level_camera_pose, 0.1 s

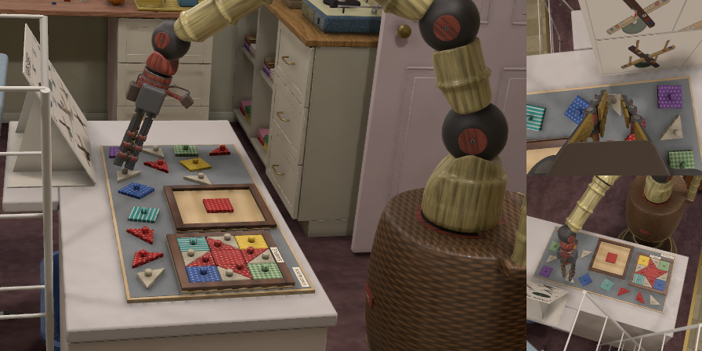R -246 736 1796, -32 95 -6, -17 0 98, 26. Camera 795, 3 39 92, 100 -8 0
R439684699468595494483500598026

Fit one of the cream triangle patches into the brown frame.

R438687699468595494484500599008
